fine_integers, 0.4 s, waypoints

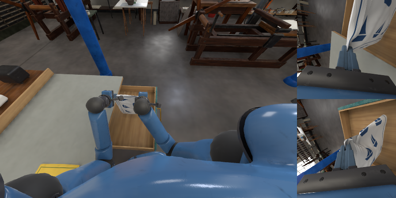R 488 -58 1009, 73 -13 -67, -65 17 -74, 2. L 536 133 1010, 72 -18 -67, -65 16 -74, 3. Base. Head -11 55. Camera 101 -14 1542, 56 -11 -82, -20 -98 0
48837,-5778,100875,-15364,19313,-8117,236,53639,13261,100972,-15293,19609,-8707,318,0,0,0,-1975,9616

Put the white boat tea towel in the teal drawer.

60783,-8666,91549,-16060,20690,-7327,151,65619,10195,91730,-16055,20685,-7474,0,-9,5,0,-1975,9617
